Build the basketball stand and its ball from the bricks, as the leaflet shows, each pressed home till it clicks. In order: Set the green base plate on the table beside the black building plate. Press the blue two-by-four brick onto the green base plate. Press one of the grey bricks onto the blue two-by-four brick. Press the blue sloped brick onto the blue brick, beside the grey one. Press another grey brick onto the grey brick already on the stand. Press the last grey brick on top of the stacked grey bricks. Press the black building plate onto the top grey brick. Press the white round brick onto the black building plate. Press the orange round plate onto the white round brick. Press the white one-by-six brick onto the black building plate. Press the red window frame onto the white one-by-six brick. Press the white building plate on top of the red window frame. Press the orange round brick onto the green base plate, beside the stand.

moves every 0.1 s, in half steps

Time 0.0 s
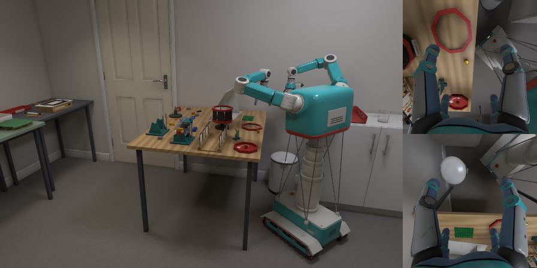C520 R681623807499600500416500446126t500427623i572500623m500572623r428500623e752551800 L615620751500600500585500553126t500573623i573500623m500427623r427500623e566578699

R501496498 L501498498
R501480498
R501454498
R501436498
R501432498
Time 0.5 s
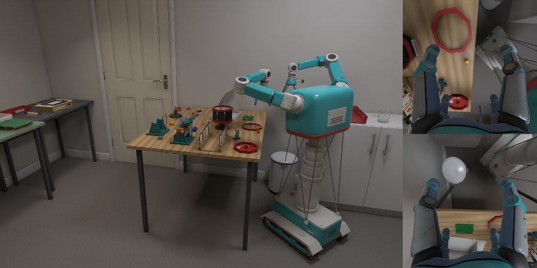C520 R682613807499600500416500446126t500427623i572500623m500572623r428500623e753549799 L615620751500600500585500553126t500573623i573500623m500427623r427500623e566578699

R501448498
R501476498
hold
hold
L501496498
hold
R501496498
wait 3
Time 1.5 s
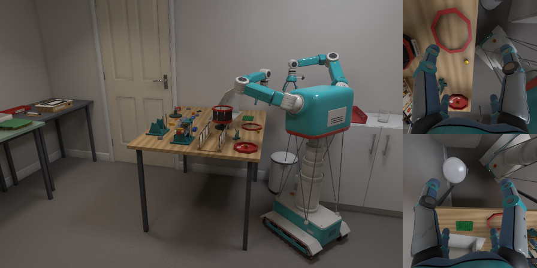C520 R681608807499600500416500446126t500427623i572500623m500572623r428500623e753547797 L615620751500600500585500553126t500573623i573500623m500427623r427500623e566578699

B500500498
B499500492
B499500483
B499500474
R504496498 B498499467
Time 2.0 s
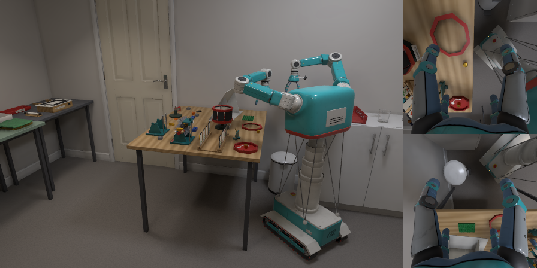C520 R688608807499600500413500451126t500427623i572500623m500572623r428500623e757547794 L618620754500600500587500549126t500573623i573500623m500427623r427500623e566578704

L502498501 B497498460
B497496453
B496495447
B496493440
R501498498 B496492433
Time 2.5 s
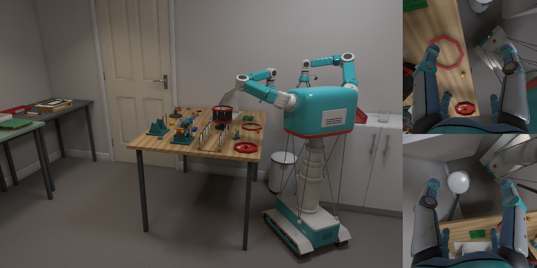C520 R709608804500600501405500468126t500427623i572500623m500572623r428500623e774547780 L631620765500600500595500532126t500573623i573500623m500427623r427500623e570578724

L502498501 B495490428
R502498501 B494487425
B494485419
R502498500 L502498500 B494482417
B493479416
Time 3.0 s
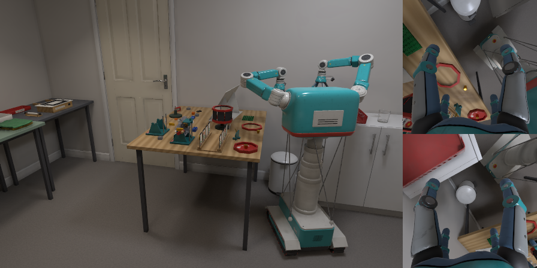C520 R740608794500600501400500496126t500427623i572500623m500572623r428500623e795547753 L654620779500600500600500504126t500573623i573500623m500427623r427500623e583578756

B493477417
B493474415
R502498500 B493470416
B492467421
B492464426
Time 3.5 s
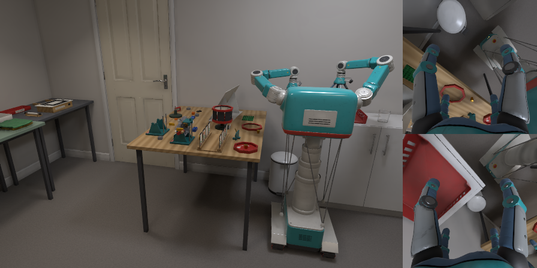C520 R767608775500600501403500526126t500427623i572500623m500572623r428500623e808547718 L681620786500600500597500474126t500573623i573500623m500427623r427500623e607578786

B492461427
B493459427
B493456431
B494454435
B496452430
